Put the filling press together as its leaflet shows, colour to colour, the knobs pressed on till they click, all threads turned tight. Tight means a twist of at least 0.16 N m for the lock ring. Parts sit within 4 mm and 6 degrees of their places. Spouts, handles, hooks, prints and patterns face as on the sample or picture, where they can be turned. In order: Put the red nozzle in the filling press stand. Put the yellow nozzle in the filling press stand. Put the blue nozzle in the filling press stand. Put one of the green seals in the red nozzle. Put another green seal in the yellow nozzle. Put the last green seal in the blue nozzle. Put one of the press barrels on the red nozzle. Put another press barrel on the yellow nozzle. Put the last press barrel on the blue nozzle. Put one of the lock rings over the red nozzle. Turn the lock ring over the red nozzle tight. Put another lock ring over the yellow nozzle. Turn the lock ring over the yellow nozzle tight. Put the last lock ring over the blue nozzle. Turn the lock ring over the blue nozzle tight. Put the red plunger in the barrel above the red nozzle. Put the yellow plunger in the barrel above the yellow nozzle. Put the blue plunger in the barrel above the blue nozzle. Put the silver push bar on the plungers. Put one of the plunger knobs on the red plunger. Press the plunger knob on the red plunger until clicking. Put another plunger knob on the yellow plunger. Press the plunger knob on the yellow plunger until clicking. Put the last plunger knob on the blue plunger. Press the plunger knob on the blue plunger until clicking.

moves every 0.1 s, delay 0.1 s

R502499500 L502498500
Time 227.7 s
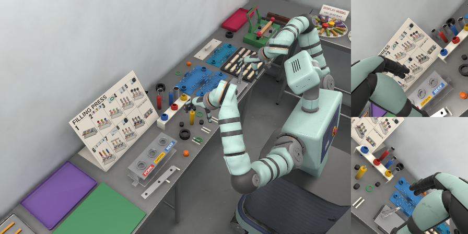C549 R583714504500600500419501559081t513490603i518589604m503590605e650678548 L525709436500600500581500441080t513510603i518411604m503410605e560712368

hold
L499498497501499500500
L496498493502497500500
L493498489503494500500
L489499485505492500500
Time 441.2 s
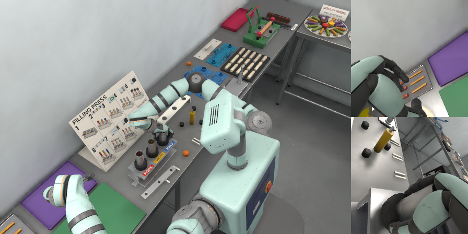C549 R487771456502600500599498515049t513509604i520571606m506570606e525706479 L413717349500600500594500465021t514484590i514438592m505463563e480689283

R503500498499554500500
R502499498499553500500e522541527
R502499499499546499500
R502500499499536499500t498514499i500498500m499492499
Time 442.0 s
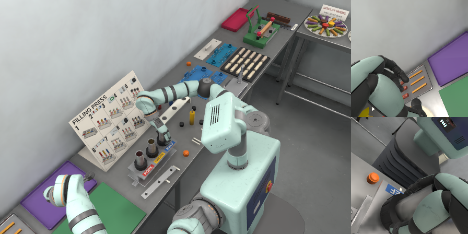C549 R488771456502600499564498423049t513508605i520570606m506570606e538727494 L414717349500600500594500465021t514484590i514438592m505463563e480689283

R501499499500500500500
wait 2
Rt500514499
Rt500512499m499493499
R501499499500503500500t500505500i500499500m500497500
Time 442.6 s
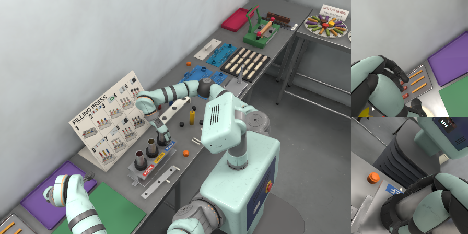C549 R488771456501600499565498424049t513509605i520570606m506570606e538727494 L414717349500600500594500465021t514484590i514438592m505463563e480689283

R501499499499505500500t500499500i500501500m500501500
R501499499499505499500m500501500
R501499499500502499500t500499500i500502500m500502500
R501500499500491499500t500499500i500503500m500502500
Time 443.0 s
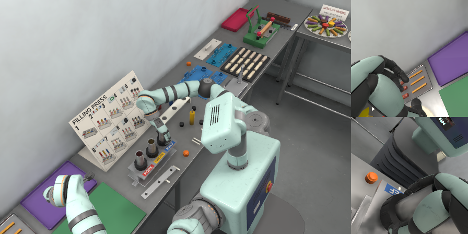C549 R488771456501600498562498421052t513506605i520571606m506571606e539728495 L414717349500600500594500465021t514484590i514438592m505463563e480689283

R501500499500478500500t500496500i500505500m500505500
R501499499500465500500t499495500i500503500
R501499500500455499500
R501499500501451499500t500499500
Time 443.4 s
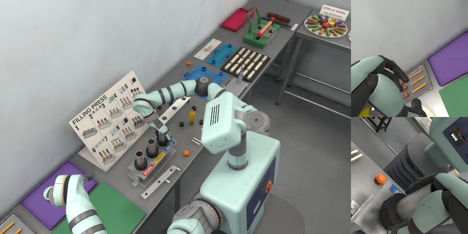C549 R488771456501600499583498445060t513503605i520575606m506576606e533721490 L414717349500600500594500465021t514484590i514438592m505463563e480689283

R501499500501450500500
R502499500500450500500t500501500
R502499500500450500500
R501499500500450500500
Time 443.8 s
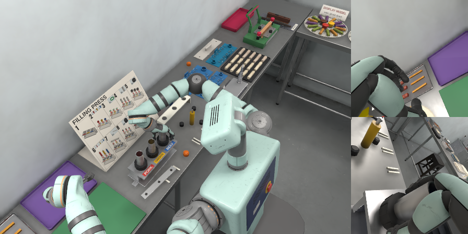C549 R488771456502600501598498517062t513502605i520575606m506576606e525707479 L413717349500600500594500465021t514484590i514438592m505463563e480689283

R501499500500449500500e501483493
R501499500500449500500
R501499501499450500500
R501500501500451500500
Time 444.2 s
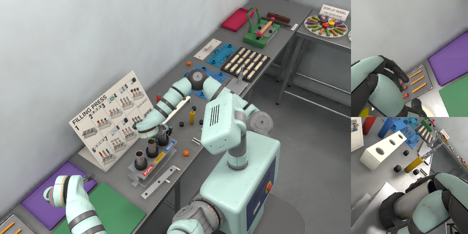C549 R488771455501600502558498582062t513502605i520575606m506576606e526697475 L414717349500600500594500465021t514484590i514438592m505463563e480690283

R501499500500451500500
R501499500500450499500
R501500500500450499500
R502499500499450500500
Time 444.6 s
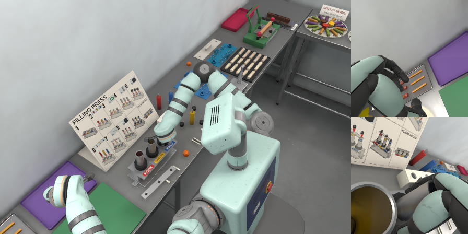C549 R487771456500600503485497599061t513502605i520575606m506576606e533690480 L414717349500600500594500465021t514484590i514438592m505463563e480690283

R502500500499450500500
R501500501499450500500
R501500501499451500500
R501500501500451500500i499501500
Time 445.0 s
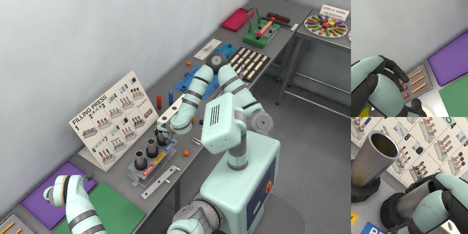C549 R488771455499600501420498560061t513502605i520575606m506576606e548689491 L414717349500600500594500465021t514484590i514438592m505463563e480690283

R502500501500451500500i499501500
R501500501499457500500i499501499
R501500501499466499500
R500500501499480500500
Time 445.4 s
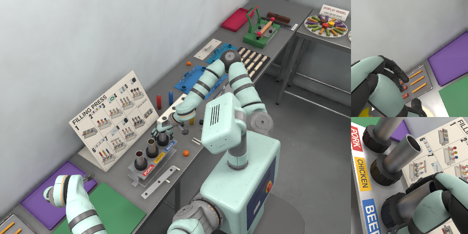C549 R488771455498600500400498491062t513502605i520576606m506576606e562692499 L414717349500600500594500465021t514484590i514438592m505463563e480690283

R500500501499493500500i501500500
hold
hold
R500500501500500500500i500497501m499499500
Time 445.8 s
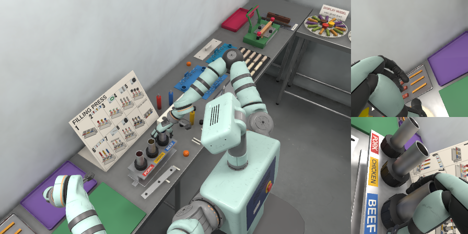C549 R488771455498600499404498472062t513502605i520576605m506576606e564691499 L413717349500600500594500465021t514484590i514438592m505463563e480690283

R500500501500498500500t500506500i500494501m499495500
Rt500510500i500495500
R501500501500503499500t500504500m500495500
R501500501500514499500t500503500i500497500m500495500
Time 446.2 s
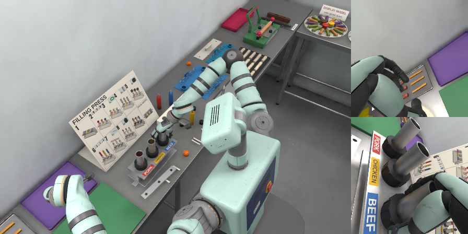C549 R488771455497600499405497469053t513507605i520572606m505573606e564690499 L413717349500600500594500465021t514484590i514438592m505463563e480689283

R501501501500528499500i500499500m500498499
R500500502500541500500t500511499i499495500m500494499
R500500502500550501500t501518498i499491499m500490498
R500500501499554501500t501519497i499490499m500489498
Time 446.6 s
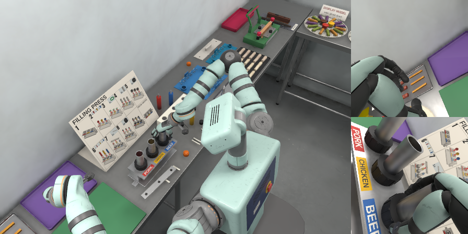C549 R488771455499600501400499505050t513509605i520571606m505572605e560692499 L413717349500600500594500465021t514484590i514438592m505463563e480689283

R501500501499555501500t501520497i499488499m500487498e456493473
R501500502500555500500
R502500502500555500500
R502500501500555500500t501521497
